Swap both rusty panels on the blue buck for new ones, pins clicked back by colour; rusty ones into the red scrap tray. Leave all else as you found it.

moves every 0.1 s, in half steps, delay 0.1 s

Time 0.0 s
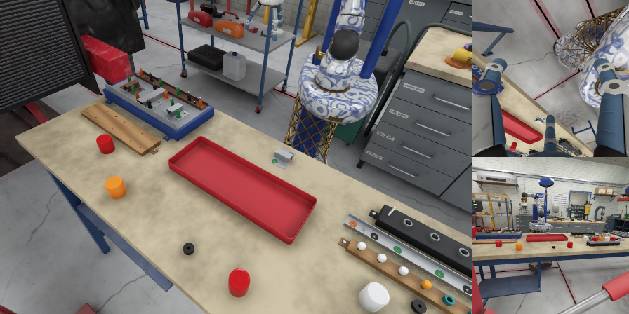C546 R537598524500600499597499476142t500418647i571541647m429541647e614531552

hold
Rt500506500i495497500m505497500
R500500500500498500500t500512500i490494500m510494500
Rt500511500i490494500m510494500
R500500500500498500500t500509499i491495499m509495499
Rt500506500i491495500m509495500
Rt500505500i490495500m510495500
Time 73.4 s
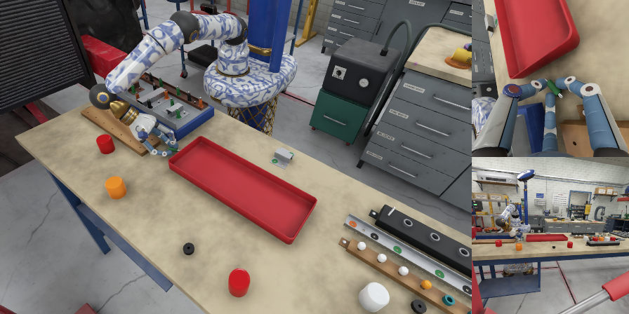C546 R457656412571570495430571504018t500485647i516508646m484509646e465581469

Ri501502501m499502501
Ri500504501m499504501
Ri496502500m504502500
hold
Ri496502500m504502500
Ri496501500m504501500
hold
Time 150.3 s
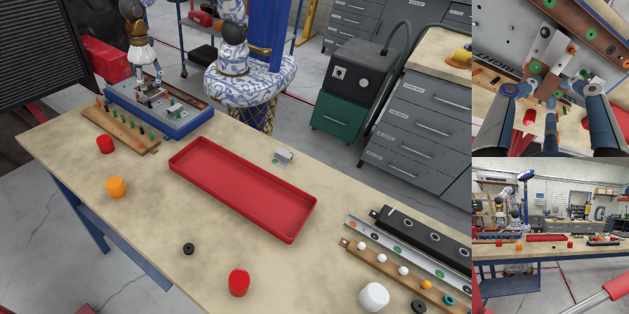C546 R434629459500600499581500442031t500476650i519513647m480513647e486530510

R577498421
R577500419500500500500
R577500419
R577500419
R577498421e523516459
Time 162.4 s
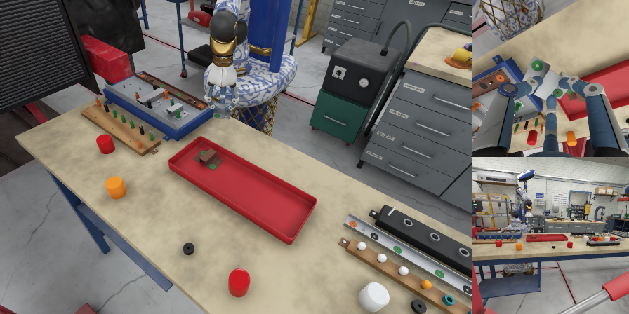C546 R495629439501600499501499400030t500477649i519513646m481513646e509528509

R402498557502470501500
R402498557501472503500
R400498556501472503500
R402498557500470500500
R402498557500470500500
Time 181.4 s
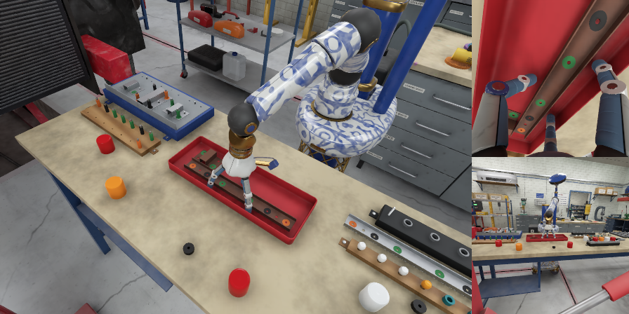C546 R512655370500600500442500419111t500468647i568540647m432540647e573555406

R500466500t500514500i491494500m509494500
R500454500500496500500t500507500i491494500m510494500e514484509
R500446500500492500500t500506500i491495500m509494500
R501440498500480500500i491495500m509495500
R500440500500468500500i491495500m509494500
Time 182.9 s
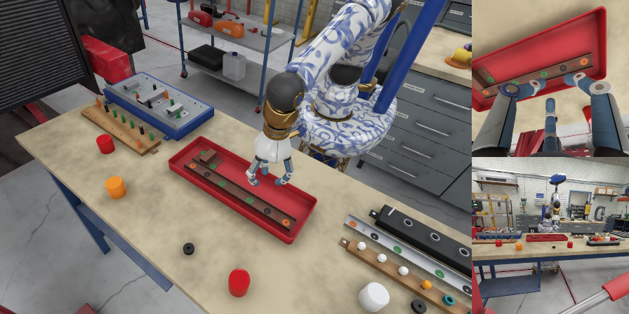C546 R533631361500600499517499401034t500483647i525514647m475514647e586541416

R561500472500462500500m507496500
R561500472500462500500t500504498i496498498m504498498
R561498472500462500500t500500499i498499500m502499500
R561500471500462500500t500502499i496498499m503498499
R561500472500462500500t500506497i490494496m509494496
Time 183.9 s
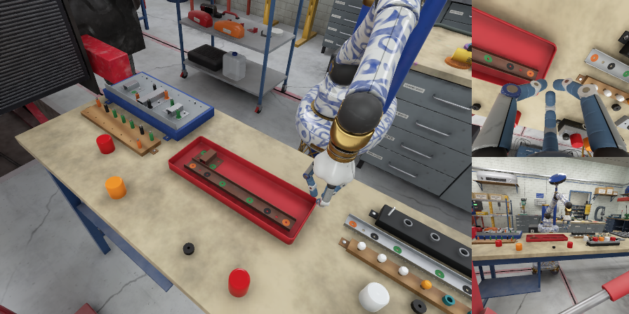C546 R565631346500600500578500437017t500483647i514508647m486508646e595540416

R558500474500462500500
R558500474500462500500e520506490
R556500473501462498500e519508488
R556500473501462498500
R556500473498460499500
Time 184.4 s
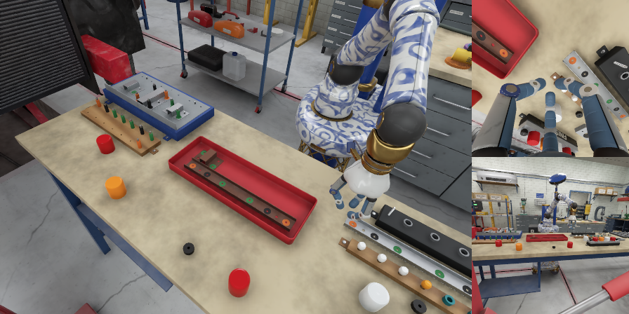C546 R579632340500600500594500465018t500483647i515509646m485508647e599541414

R557500476498460499500
R558500474500462500500
R556500473500462500500
R559500472500462500500
R558500474500460500500
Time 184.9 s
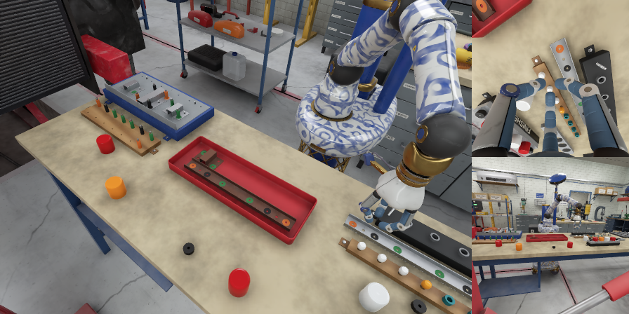C546 R596632332500600500600500504018t500483647i515509646m485508647e603545409

R556500473500460500500
R557500476500462500500
R557500476500462500500
R558500474498462499500
R556500473499462497500
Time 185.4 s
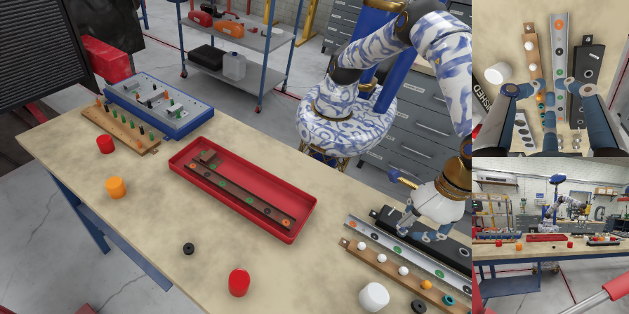C546 R611631325500600499592500539018t500483647i515509646m485508647e607550404

R555502475500460500500
R548512479500460500500
R538522482500462500500
R523536489500462500500e512522485
R513546494500464500500
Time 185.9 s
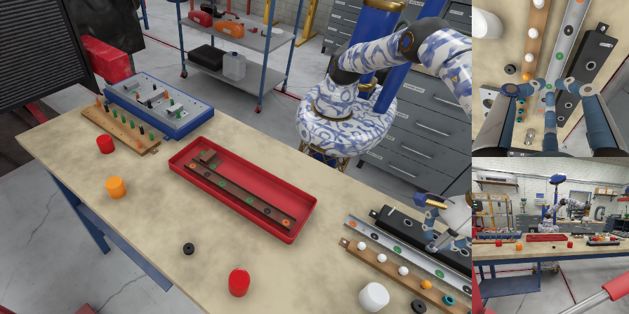C546 R622635320500600500575500567018t500483647i515509646m485508647e609556399

R504552499498472499500
R500548500498480499500
R500540500
R500532500500496500500
R499518502
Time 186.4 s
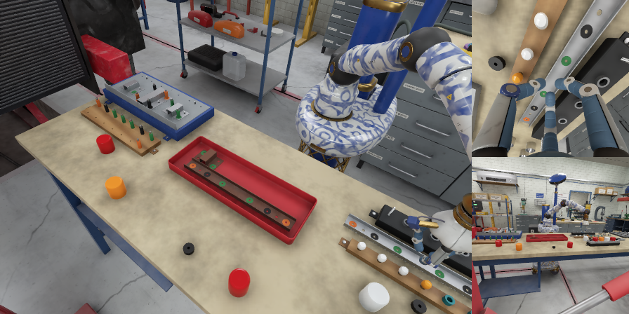C546 R623648320500600499560501580018t500483647i515509646m485508647e610561396

hold
hold
hold
R499516496
R498532493501502498500
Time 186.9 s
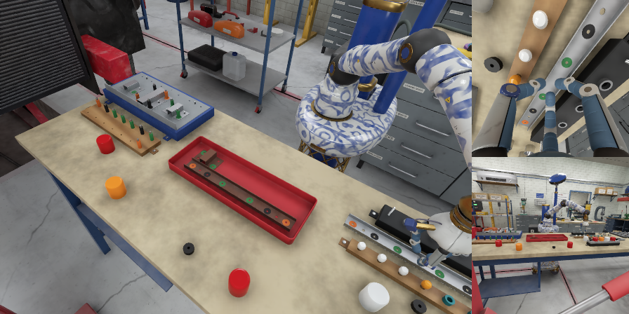C546 R623650320500600499560501580018t500483647i515509646m485508647e610562396

R498540495
R499534497
R500520500
hold
hold
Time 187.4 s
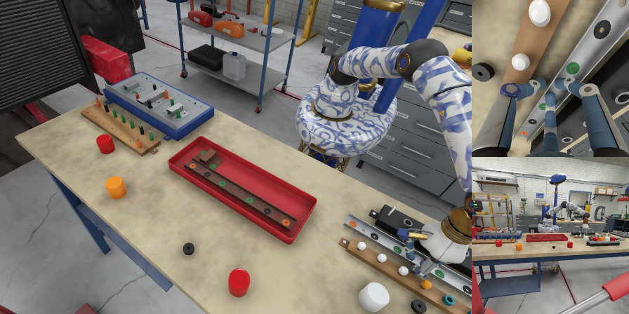C546 R623657319501600500560500580018t500483647i515509646m486508647e610565393

R499502502t500504500i498499500m502499500
Rt500506500i496498500m504497500
Rt500506500i496498500
Rt500506499i496498500m504498500
Rt500501499i496497500m504498500
Rm504498500
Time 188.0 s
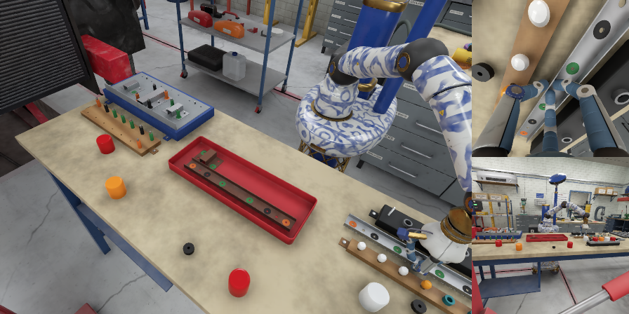C546 R623657319501600499560500580007t500489647i510506646m490506646e609565394

R499502502i496497500m504498500
Ri496498500m504498500
Ri496498500m504498500
Rt500506498i493496496m507496496
Rt500516491i481489485m519489485
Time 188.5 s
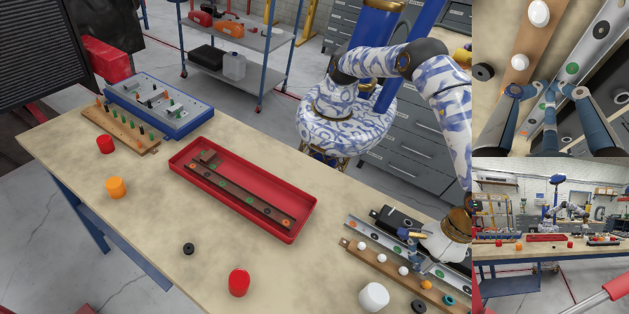C546 R623656319501600499560500580002t500488647i507504647m494504647e609565394

R498502499t500524485i472484474m529484474
R499490502t500525483i470483472m530483472
R499476502
R500464500
R500458500
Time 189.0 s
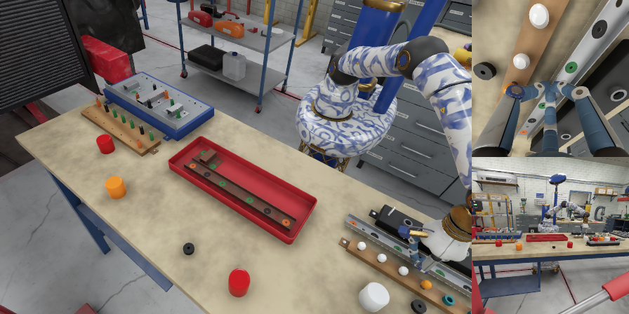C546 R623653319501600500560500580000t500491645i505503645m495503646e609563395

R500456500
R500456500
R500464500
R500472500
R499484502
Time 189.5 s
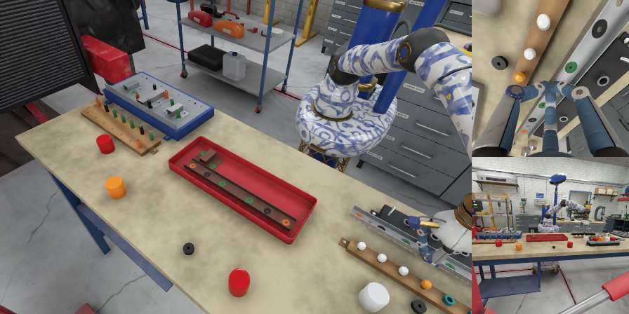C546 R623644319501600499560500580000t500491645i505503645m495503646e609560397

hold
hold
hold
R500482500499500497500
R498466499497500497500
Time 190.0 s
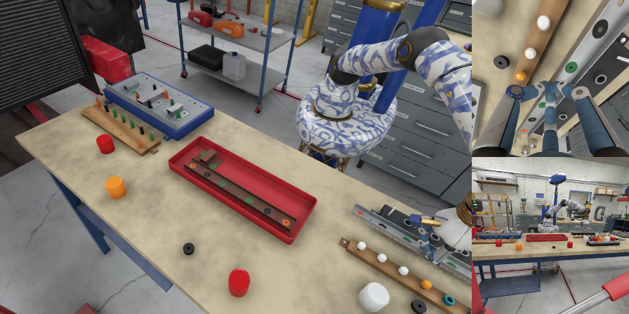C546 R623642319501600499560500580000t500491645i505503645m495503646e609559397

R497454501497500497500
R499448502498500495500
R501456503498500495500
R500466500498500495500
R500482500
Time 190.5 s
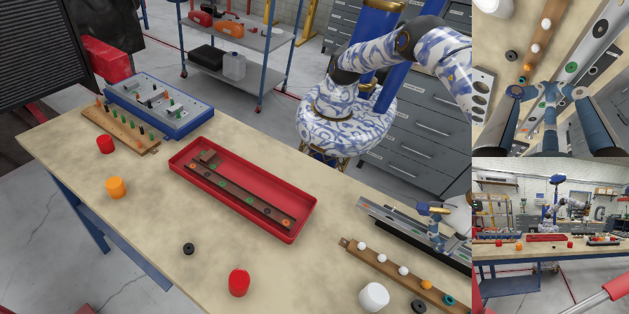C546 R623632319505600496560500580000t500491645i505503645m495503646e607555400

hold
hold
R496496505500504500500
R490496509500510500500
R485496514498516499500e503482516
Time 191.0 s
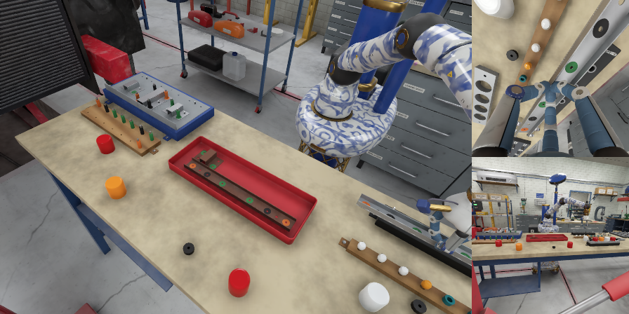C546 R623631320505600496562500578000t500491645i505503645m495503646e607554401

R483496519499522497500
R476494526501530498500
R471492528501536498500
R469494529499538497500
R470494532499538497500
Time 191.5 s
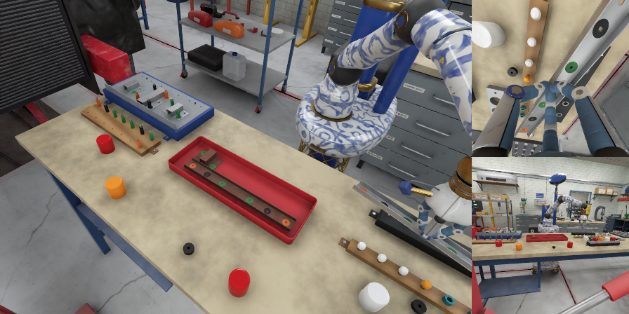C546 R617630325505600494580499560000t500491645i505503645m495503646e606548406

R467494533501538498500
R470492532501538498500
R468494531501540498500
R470494532501540498500
R470494532501538498500
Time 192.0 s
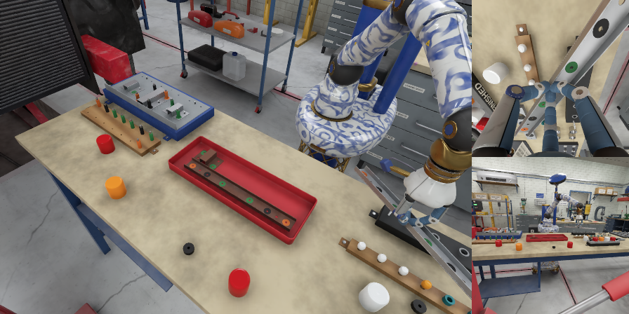C546 R607630334505600492597497524000t500491645i505503645m495503646e604540416

R470494530499538497500
R469494529498540499500
R469492529500538500500
R470494532501538498500
R470494532499538497500
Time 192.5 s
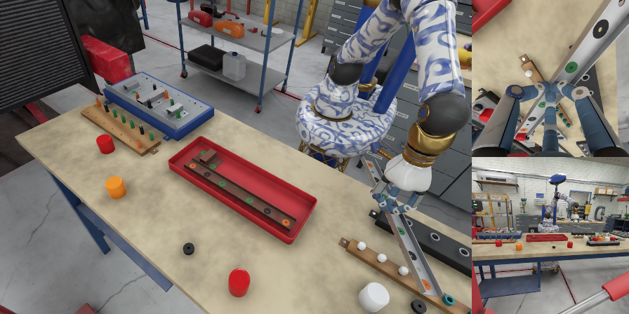C546 R600629341503599490600496493000t500491645i505503645m495503646e603536421

R470494532499540497500
R472494532501540498500
R470494532501538498500
R471494534501538498500
R472496537499538497500
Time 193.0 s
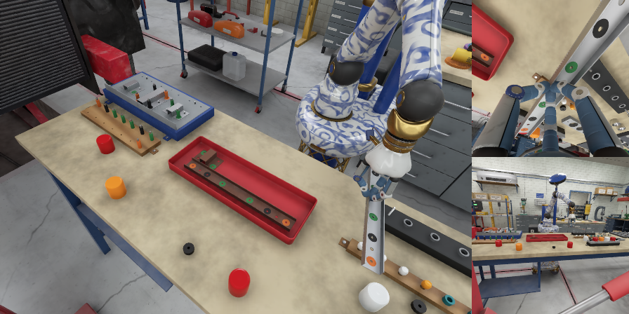C546 R592628349501599489590494458000t500491645i505503645m495503646e603532428

R474496538499540497500
R474496538501540498500
R476496538501538498500
R478498539498538499500
R477498541498538499500
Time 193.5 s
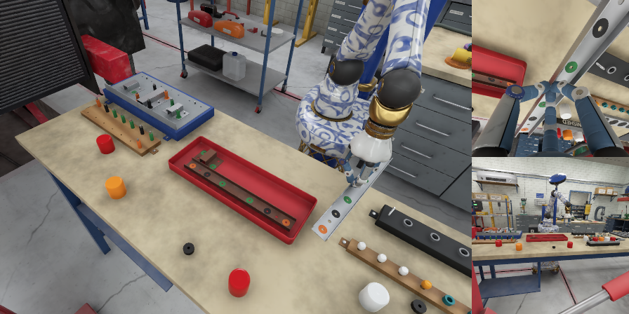C546 R584628360498599488566492426000t500491645i505503645m495503646e602528437

R479498541501540498500
R479498541501540498500
R478500543499538497500
R480500546499538497500
R480500546501540498500
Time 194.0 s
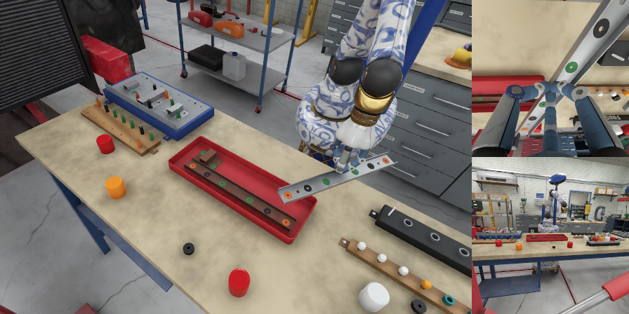C546 R578629372496599489535491407000t500491645i505503645m495503646e601526446

R481498542501538498500
R480498544501538498500
R480500546499540497500
R480500544498540499500
R480500544500538500500
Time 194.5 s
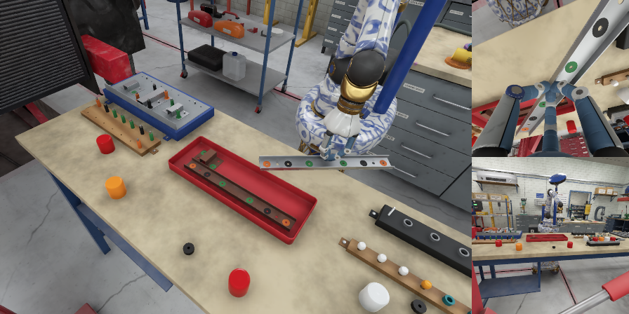C546 R573629383494599490500490401000t500491645i505503645m495503646e599524454

R480498544501538498500
R480498544499540497500
R481500542499540497500
R481500542501538498500
R481500542501536498500
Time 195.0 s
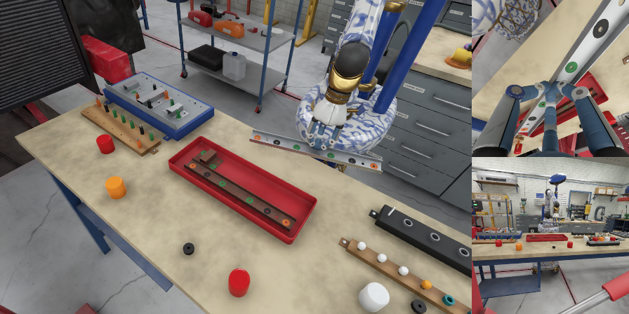C546 R568630394493599492467490406000t500491645i505503645m495503646e598523461

R482500540500534500500
R486498533500530500500
R489498526500524500500
R491498520500518500500
R493498513500512500500
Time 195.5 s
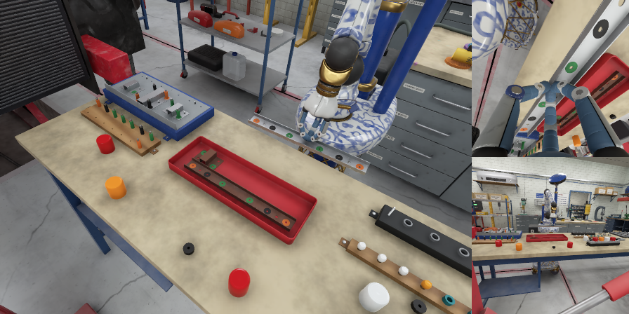C546 R564630403492599494442490419000t500491645i505503645m495503646e598523468

R498498506
R499498502
hold
hold
B500499500
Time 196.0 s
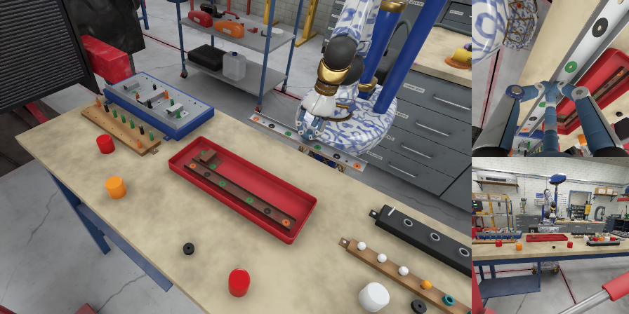C546 R563630404492599494440490421000t500491645i505503645m495503646e598523468

B500495500
B500490500
B500484500
B500478500
B500473500
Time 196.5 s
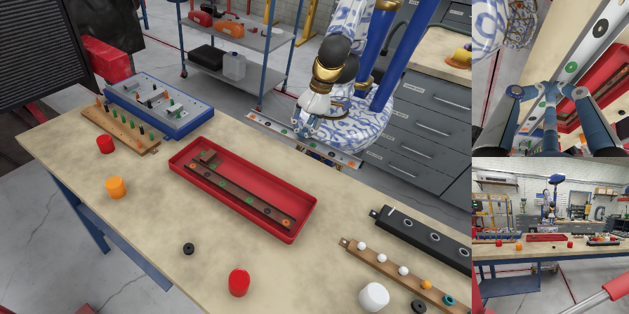C546 R559630407492599494440490421000t500491645i505503645m495503646e595523471

B501468500
B501464500
B500459500
B500455500
B500451500
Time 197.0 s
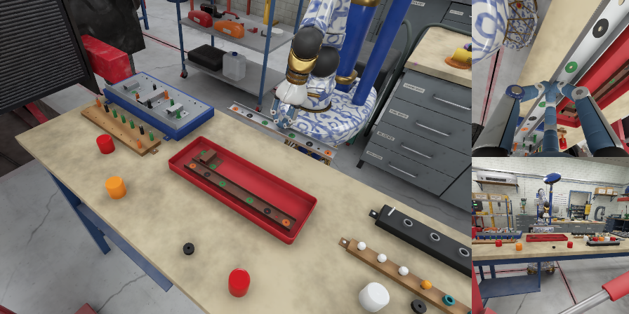C546 R542630420492599494440490421000t500491645i505503645m495503646e577523484

B501448500
B501444500
B501442500
B500440500
B500440500
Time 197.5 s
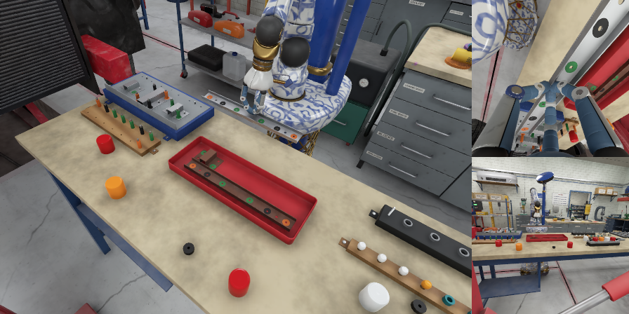C546 R520630435492599494440490421000t500491645i505503645m495503646e557523498

B500438500
B501437500
B501438499
B500439500
B500439500
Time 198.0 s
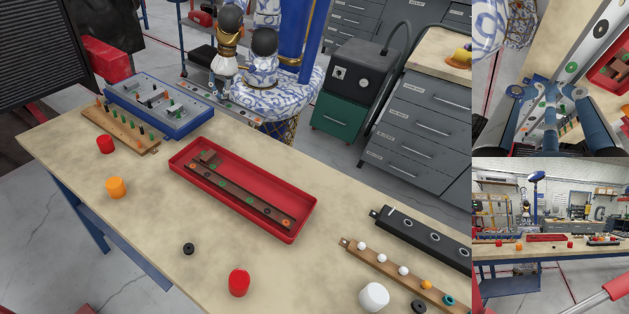C546 R491631457492599494440490421000t500491645i505503645m495503646e526523521

B500441500
B501443500
B501446500
B501449500
B500452500
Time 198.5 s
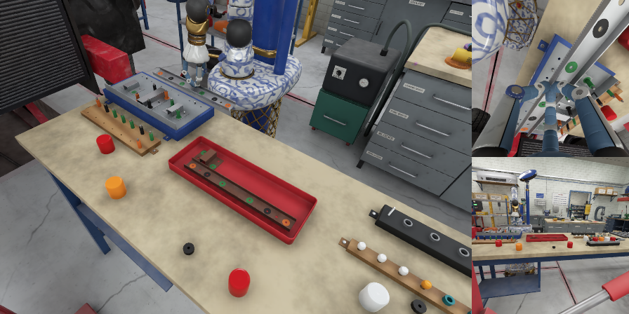C546 R467630474492599494440490421000t500491645i505503645m495503646e501523539

B500456500
B500460500
B500465500
B500470500
B501475500
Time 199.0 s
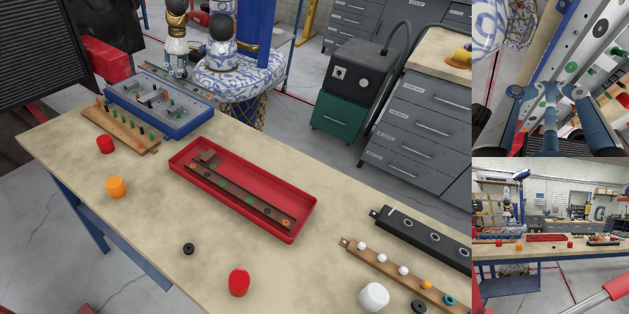C546 R450630486492599494440490421000t500491645i505503645m495503646e485523551

B501480500
B500486500
B500491500
hold
hold
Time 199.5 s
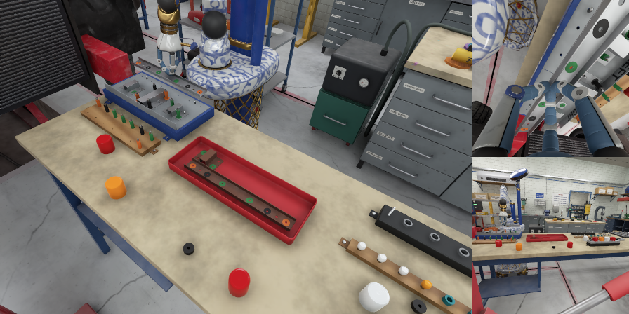C546 R445630490492599494440490421000t500491645i505503645m495503646e480523555

hold
hold
hold
R501510504499500502500
R504522508
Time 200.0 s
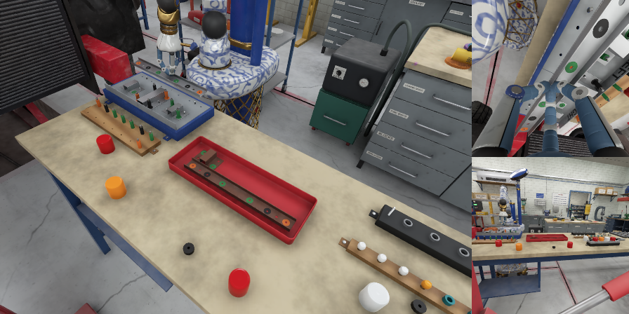C546 R445631490491599494440490421000t500491645i505503645m495503646e480523554

R506532508499502502500
R504536508497502503500
R501532504
R501524503
R500512500
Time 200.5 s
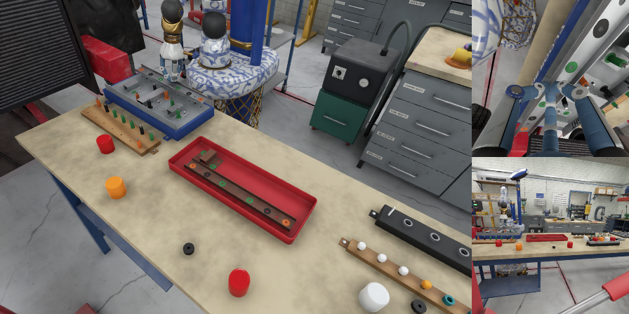C546 R446640492490599493439488421000t500491645i505503645m495503646e479523549

hold
hold
hold
R500504500
R500510500
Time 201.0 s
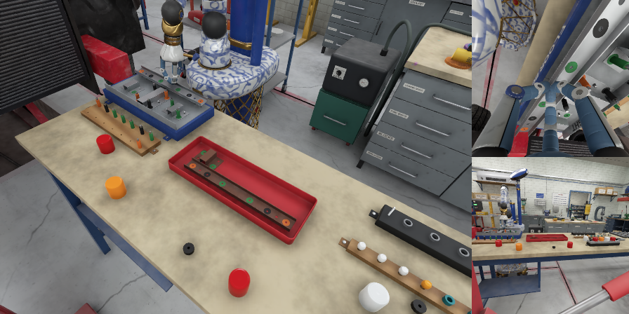C546 R446641492490599493439488421000t500491645i505503645m495503646e479523548

R501512498
R501512498
R502512501
R499512502
R499512502
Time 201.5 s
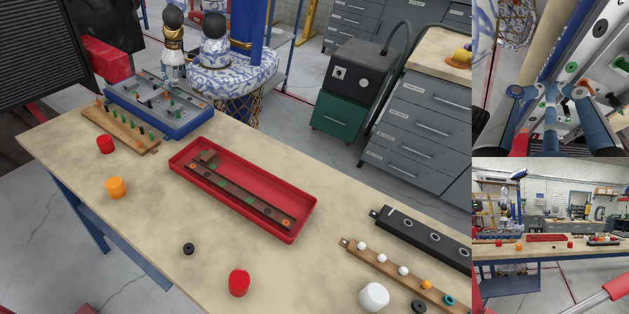C546 R446645491490599493439488421000t500491645i505503645m495503646e479524544

R500510500
R502504501
hold
hold
R500500500
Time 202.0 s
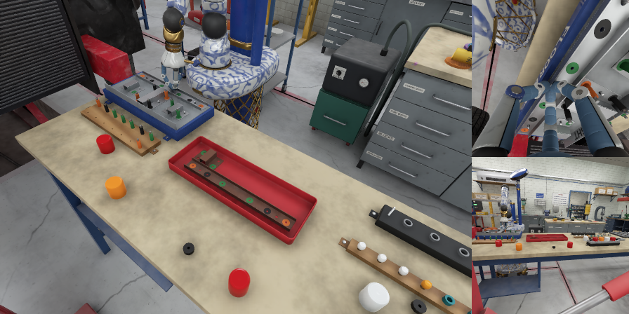C546 R446647492490599493440488421000t500491645i505503645m495503646e479524542

Rt500518489i477486481m524486481
Rt500506497i491495495m509495495
Rt500499500i501500500m499500500
R500498500t500499500i501500500m499500500
Rt500499499i501501499m499501499
Rt500499499i501501499m499501499
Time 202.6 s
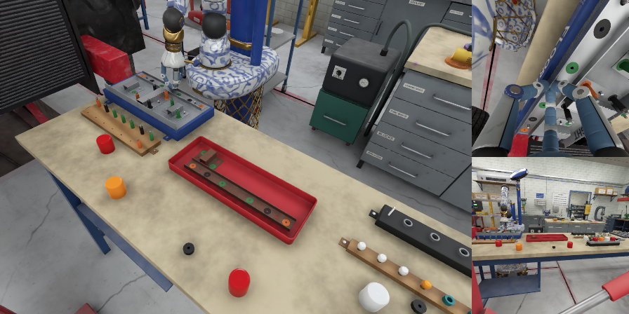C546 R446647491490599493440488421003t500488646i507504646m493505647e479524542

Rt500495500i506503500m494503500
Rt500491501i508504500m492504500
R500498500t500493502i507504501
R500484500t500498501
R500468500503498499500
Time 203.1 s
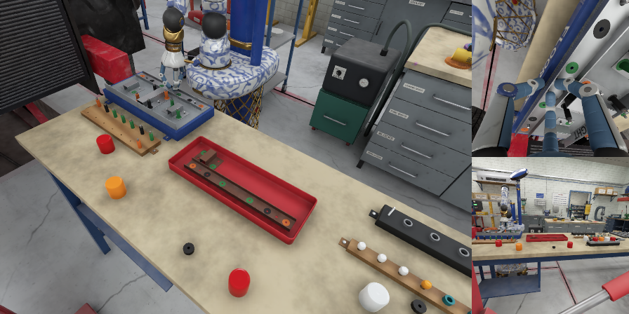C546 R446646491490599493439488421020t500480646i514509646m486509646e479524542

R499452497503494499500
R496444488500488500500i501500500
R492450463503478499500
R486462436505470498500
R483480409505466498500
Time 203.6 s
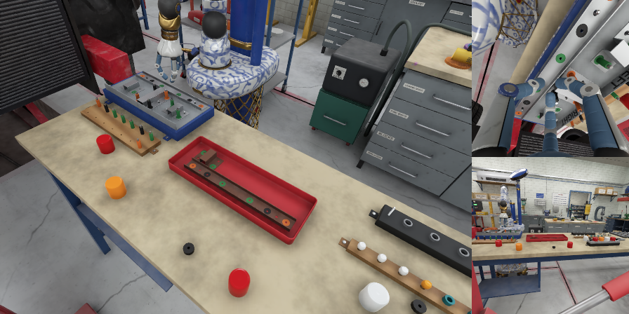C546 R444633484492599494452491413021t500481647i516509646m485509646e480523546

R480494400503466499500
R478500393503464499500
R476500392503466499500
R478500393503466499500
R478502393501466498500
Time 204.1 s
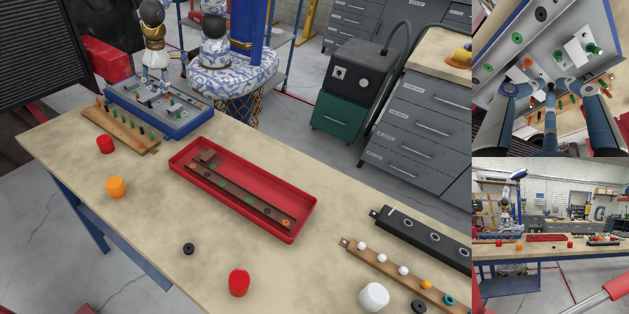C546 R440632459495600495479495402021t500481647i516509646m485509646e478528525

R478502393501466498500e484546414
R478502393503466499500
R479502391503466499500
R478504393501466498500
R479508397501466498500
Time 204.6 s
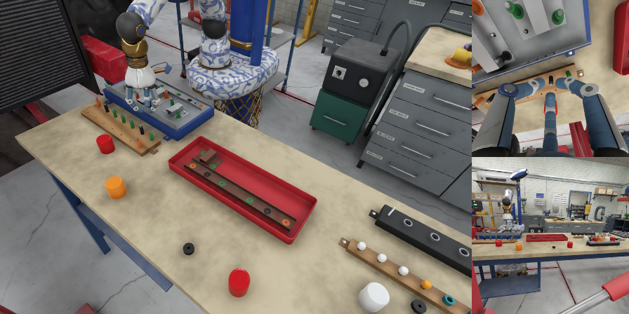C546 R435632431499600498511498401021t500481647i516509646m485509646e473541502

R482514407501466498500
R486524431500470500500
R489530458500478500500
R495530477500484500500
R498526489498488499500
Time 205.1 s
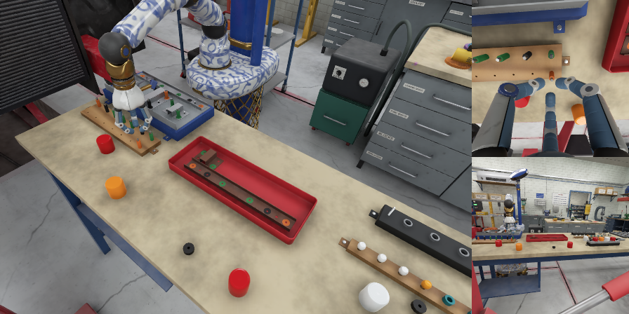C546 R432638412501600500537500407021t500481647i516509646m485509646e464561485

R497516497
hold
hold
hold
R503518499502500501500
R503536499
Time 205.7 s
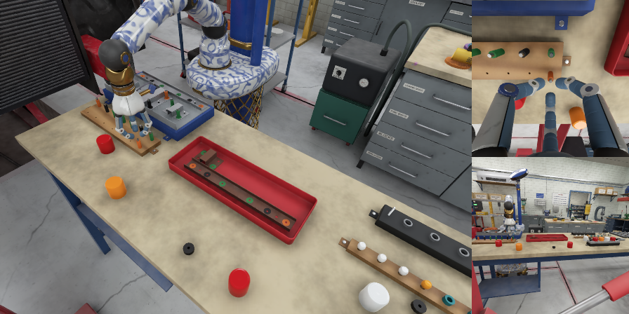C546 R431641411501600499540499408021t500481647i516509646m485509646e463562484

R501544496
R501534498
R500522500
hold
hold
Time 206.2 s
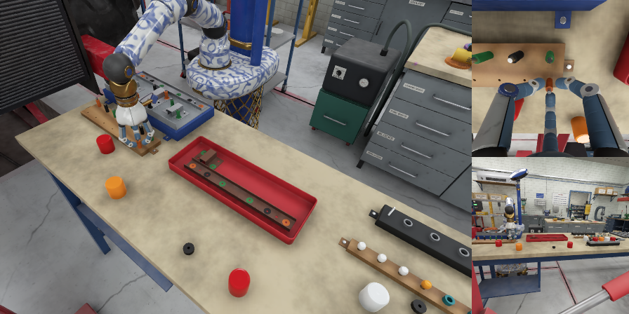C546 R432649411501600500540500408021t500481647i516509646m485509646e463565482

hold
hold
R500498500500498500500t500503500i498499500m501499500
Rt500505500i496498500m503498500
R500498500500498500500t500505500
Rt500505500i496498500m503498500
